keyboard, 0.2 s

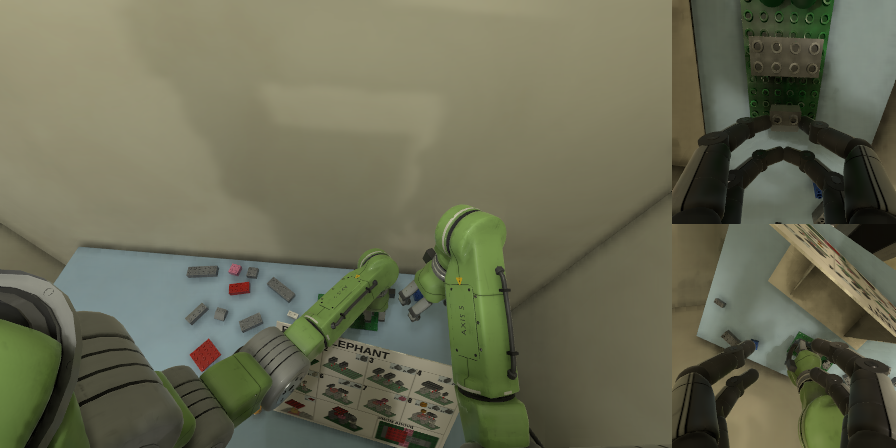R 193 621 242, 0 100 0, -92 0 -40, 60, tips 18 -38 146, 18 37 147, -18 37 147, -18 -38 147. L 113 874 318, 8 100 0, 11 -1 99, 25, tips 18 21 146, 18 -20 146, -18 -5 141, -18 5 141. Base. Camera 929, 0 81 58, 100 0 0

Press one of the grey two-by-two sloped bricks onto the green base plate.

L> x15
